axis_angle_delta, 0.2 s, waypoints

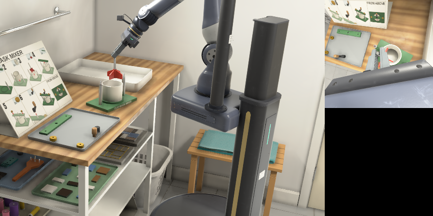R 436 229 239, 39 49 -78, 77 -64 -1, 9. Base. Camera -926 1541 769, 59 -72 -38, -76 -65 7

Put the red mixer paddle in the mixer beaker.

position: 2.2 -1.5 -1.3; rotation: 0.12 -0.42 -0.90 4.1; gripper: 0.0
base: 0.0 0.0 0.0
